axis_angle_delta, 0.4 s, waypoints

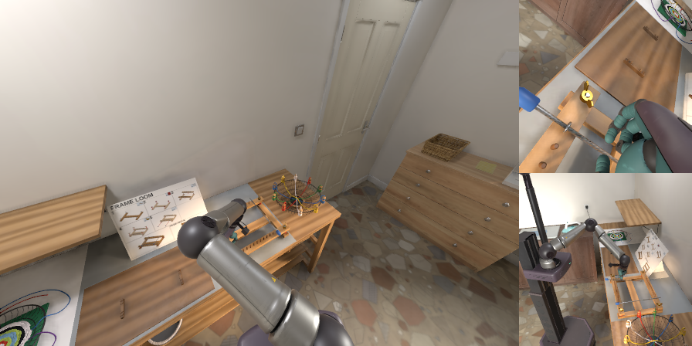R 520 194 73, 6 -19 -98, -37 91 -20, 7, tips 17 31 107, 18 63 108, 6 44 74, -10 40 66, -21 39 59. Base. Camera 28 140 889, 78 -15 -60, -19 -98 0

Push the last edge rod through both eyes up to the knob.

position: 1.7 1.2 -2.2; rotation: -0.14 0.19 0.97 6.0; gripper: 0.7; thumb: 0.0 0.0 0.0; index: 0.0 -0.1 0.0; middle: 0.0 0.0 0.0; ring: 0.0 0.0 0.0; little: 0.0 0.0 -0.1
